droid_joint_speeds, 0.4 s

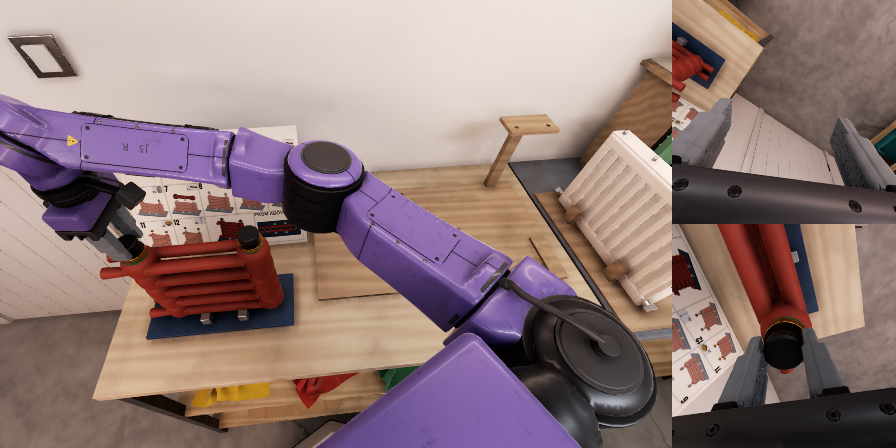R joints 94 -9 100 49 43 124 138, 550 90 271, 0 -1 -100, -83 56 0, 35. L joints 169 2 -19 86 33 -100 12, 469 372 460, 0 0 -100, 0 100 0, 94. Torso joints 836. Base. Head -33 52. Camera 114 -42 695, 52 -34 -79, -54 -84 0

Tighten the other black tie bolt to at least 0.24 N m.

[-0.01, -0.02, 0.02, -0.04, -0.04, 0.03, 0.29, 0.72, 0.00, 0.00, 0.00, 0.00, 0.00, 0.00, 0.00, 0.00, 0.000, 0.000, 0.000, 0.000, 0.00, 0.00]
